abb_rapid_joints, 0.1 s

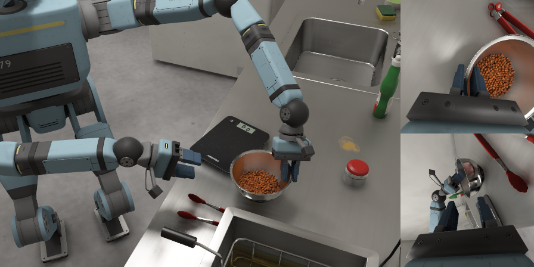R joints 74 -12 -81 60 -110 23 -90, 652 341 127, 32 88 -34, -12 -32 -94, 42. L joints -65 128 32 67 144 -39 -37, 737 588 67, 44 -24 -86, -39 -92 6, 16. Torso joints 278. Camera 1401 62 956, -69 28 -67, 38 92 -1
T_ROB_R: MoveAbsJ [74.0,-11.6,-80.9,60.1,-109.7,22.5,-90.1], vmax, fine, tool0;
T_ROB_R: g_MoveTo 41.8;
T_ROB_L: MoveAbsJ [-64.6,127.7,32.1,67.4,144.0,-39.2,-36.8], vmax, fine, tool0;
T_ROB_L: g_MoveTo 15.7;
Set_torso [278.2];

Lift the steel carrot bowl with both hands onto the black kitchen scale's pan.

T_ROB_R: MoveAbsJ [74.0,-11.6,-80.9,60.0,-109.5,22.5,-90.3], vmax, fine, tool0;
T_ROB_L: MoveAbsJ [-62.4,129.0,29.0,71.1,144.3,-36.3,-34.6], vmax, fine, tool0;
T_ROB_L: g_MoveTo 0.0;
